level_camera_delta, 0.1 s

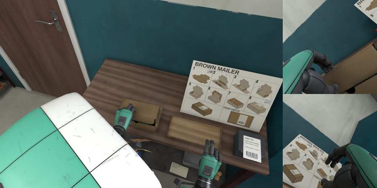R 289 847 356, 33 32 89, 12 -95 30, 33, tips 15 23 124, 24 71 125, 6 71 125, -10 40 66, -21 39 59. L -55 856 532, 19 73 65, -20 68 -71, 30, tips 14 -24 125, 24 -69 125, 6 -69 125, -9 -40 65, -21 -39 60. Base. Camera 1737, -1 79 61, 100 1 0

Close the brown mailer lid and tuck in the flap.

R544505462497510501501t500500500i500500500m499500500r500500500l500500499 L500501501500500500485t500497499i499504499m500503499r500500501l500500500 B500500500
